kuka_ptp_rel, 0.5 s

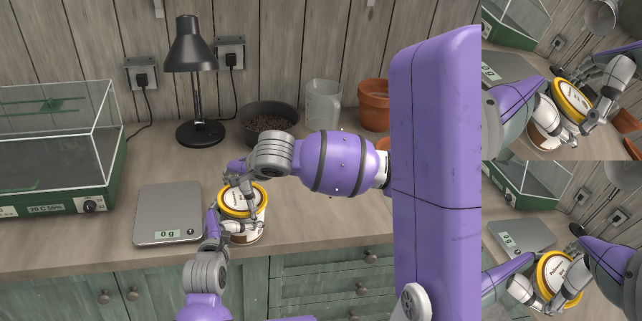R joints 121 -2 -84 74 -122 74 -122, 579 171 111, 4 2 -100, 93 36 4, 96, tips 15 -14 121, 21 111 121, 4 112 122, -13 108 121. L joints 34 16 3 120 32 -47 69, 578 166 65, 56 -78 -26, -81 -58 -2, 96, tips 15 6 125, 21 -108 121, 4 -105 125, -13 -105 122. Torso joints 401. Camera -70 228 707, 80 -7 -60, -11 -99 -2

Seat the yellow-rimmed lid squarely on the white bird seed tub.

R: PTP_REL {A1 -0.01, A2 0.00, A3 0.03, A4 0.05, A5 -0.03, A6 0.04, A7 0.02}
R: SET_thumb({thumb_x 1.0, thumb_y -14.1, thumb_z -4.2})
R: SET_index({index_x 1.7, index_y 13.6, index_z -5.5})
R: SET_middle({middle_x -0.1, middle_y 8.5, middle_z -3.1})
R: SET_ring({ring_x -1.4, ring_y 10.5, ring_z -3.8})
L: GRIP(82.1)
